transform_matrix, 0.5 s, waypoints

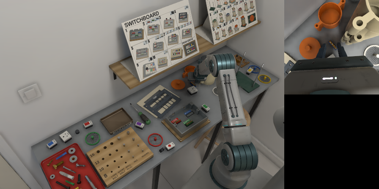R 573 -476 60, 37 -39 -84, -74 -67 -1, 37. Base. Camera 13 599 1182, 47 -48 -74, -72 -70 0
matrix: 0.557 -0.743 0.370 0.573 -0.631 -0.669 -0.394 -0.476 0.541 -0.014 -0.841 0.060; gripper: 0.037
base: 0.000 0.000 0.000

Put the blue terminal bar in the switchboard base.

matrix: 0.551 -0.726 0.411 0.576 -0.589 -0.687 -0.426 -0.486 0.592 -0.008 -0.806 0.019
